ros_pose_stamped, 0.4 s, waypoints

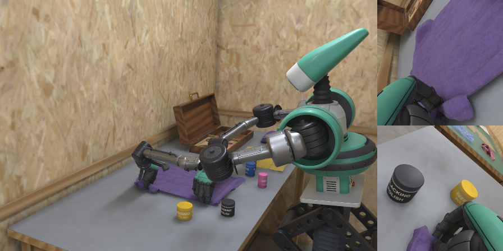R 411 142 15, -1 0 -100, 3 100 0, 0, tips 17 45 121, 21 58 125, 4 57 124, -12 54 122, -28 56 109. L 681 161 17, 27 1 -96, -7 100 -1, 0, tips 17 -44 121, 21 -60 125, 4 -58 124, -12 -56 121, -27 -58 109. Base. Camera -141 1411 690, 44 -86 -26, -89 -46 2
right_pose: {position: {x: 0.4111, y: 0.1418, z: 0.0147}, orientation: {x: -0.015, y: -1.000, z: -0.002, w: 0.004}}
right_gripper: {position: 0.0000}
right_thumb: {thumb_x: 0.0165, thumb_y: 0.0452, thumb_z: 0.1211}
right_index: {index_x: 0.0212, index_y: 0.0584, index_z: 0.1250}
right_middle: {middle_x: 0.0038, middle_y: 0.0574, middle_z: 0.1240}
right_ring: {ring_x: -0.0124, ring_y: 0.0536, ring_z: 0.1216}
right_little: {little_x: -0.0279, little_y: 0.0556, little_z: 0.1094}
left_pose: {position: {x: 0.6815, y: 0.1606, z: 0.0166}, orientation: {x: -0.037, y: 0.990, z: 0.002, w: 0.138}}
left_gripper: {position: 0.0000}
left_thumb: {thumb_x: 0.0169, thumb_y: -0.0440, thumb_z: 0.1207}
left_index: {index_x: 0.0207, index_y: -0.0600, index_z: 0.1248}
left_middle: {middle_x: 0.0037, middle_y: -0.0579, middle_z: 0.1244}
left_ring: {ring_x: -0.0124, ring_y: -0.0558, ring_z: 0.1214}
left_little: {little_x: -0.0274, little_y: -0.0581, little_z: 0.1093}
base: {forward: 0.0000, left: 0.0000, turn_left: 0.000}

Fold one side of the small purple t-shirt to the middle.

right_pose: {position: {x: 0.4128, y: 0.1402, z: 0.0113}, orientation: {x: -0.015, y: -1.000, z: 0.001, w: 0.004}}
right_thumb: {thumb_x: 0.0195, thumb_y: 0.0682, thumb_z: 0.1091}
right_index: {index_x: 0.0201, index_y: 0.0394, index_z: 0.1180}
right_middle: {middle_x: 0.0045, middle_y: 0.0502, middle_z: 0.1210}
right_ring: {ring_x: -0.0124, ring_y: 0.0518, ring_z: 0.1216}
right_little: {little_x: -0.0278, little_y: 0.0539, little_z: 0.1094}
left_pose: {position: {x: 0.6818, y: 0.1601, z: 0.0123}, orientation: {x: -0.036, y: 0.990, z: 0.004, w: 0.136}}
left_thumb: {thumb_x: 0.0187, thumb_y: -0.0654, thumb_z: 0.1101}
left_index: {index_x: 0.0203, index_y: -0.0434, index_z: 0.1182}
left_middle: {middle_x: 0.0040, middle_y: -0.0515, middle_z: 0.1219}
left_ring: {ring_x: -0.0124, ring_y: -0.0549, ring_z: 0.1213}
left_little: {little_x: -0.0274, little_y: -0.0571, little_z: 0.1093}
base: {forward: 0.0001, left: 0.0001, turn_left: 0.000}
